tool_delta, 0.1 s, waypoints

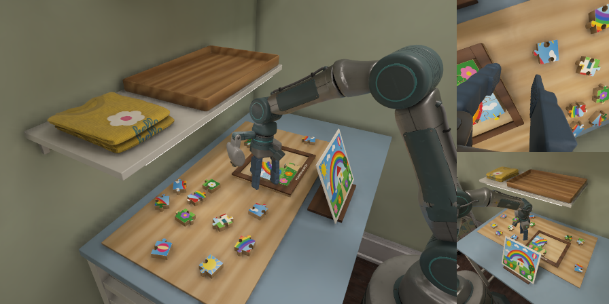R 86 622 779, -8 98 -16, -91 -14 -39, 57. Base. Camera 694, -1 54 84, 100 1 0

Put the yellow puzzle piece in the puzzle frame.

R574576513527496421500 B500501500
